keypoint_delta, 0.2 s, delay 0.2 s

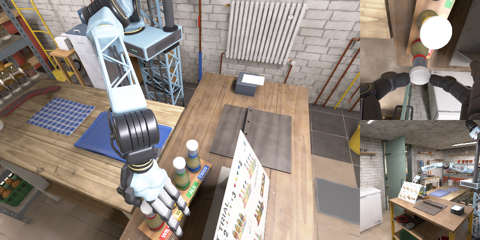R -141 580 193, -8 97 -25, 94 -1 -35, 36, tips 0 -31 158, 30 107 170, 0 28 160, -30 107 170. Base. Camera 776, -6 74 67, 100 8 0

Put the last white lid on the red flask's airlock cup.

R500500500504500498496500502t500500499i500501500m500501500r500500500 B500500500
